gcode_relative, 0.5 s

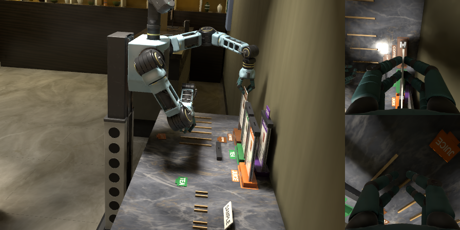R 230 80 66, 0 0 -100, -74 68 0, 14, tips 18 -15 131, 19 15 131, -19 15 131, -19 -15 132. L 530 216 265, 0 11 -99, 100 6 0, 0, tips 19 8 129, 19 -7 129, -19 -7 129, -19 7 129. Base. Camera 326 -1701 782, -9 94 -34, 99 11 5

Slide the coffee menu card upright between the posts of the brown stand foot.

T1 G91 G1 X0.0 Y0.0 Z0.0 A0.0 B0.0 C0.0 S13.9
T2 G91 G1 X0.3 Y-0.2 Z-31.6
